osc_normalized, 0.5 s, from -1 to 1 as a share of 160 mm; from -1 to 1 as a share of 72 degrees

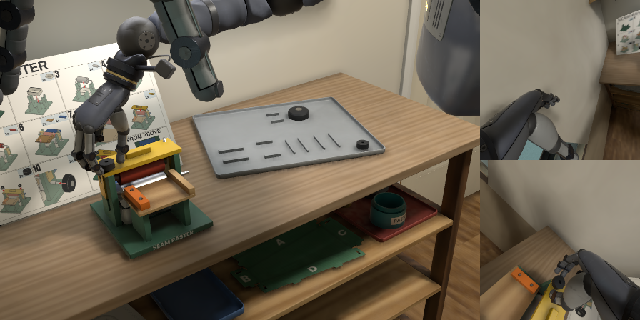R 634 -85 150, 0 -1 -100, 65 76 -1, 32, tips 15 23 124, 24 70 126, 6 71 126, -10 40 64, -22 38 58. L 397 464 514, 0 0 -100, -100 0 0, 96, tips 15 12 123, 21 -106 124, 4 -106 125, -13 -107 122, -28 -104 102. Base. Camera 282 738 619, 12 -87 -48, -99 -12 -4

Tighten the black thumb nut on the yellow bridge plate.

[0.006, -0.012, -0.001, 0.002, -0.001, 0.559, 0.33, 0.000, 0.000, 0.000, 0.000, 0.000, 0.000, 0.000, 0.000, 0.000, 0.000, 0.007, 0.005, -0.005, 0.009, 0.009, 0.000, 0.000, 0.000, 0.000, 0.000, 0.000, -1.00, 0.000, 0.000, 0.000, 0.000, 0.000, 0.000, 0.000, 0.000, 0.000, 0.000, 0.000, 0.000, 0.000, 0.000, 0.000, 0.000, 0.000, 0.000]
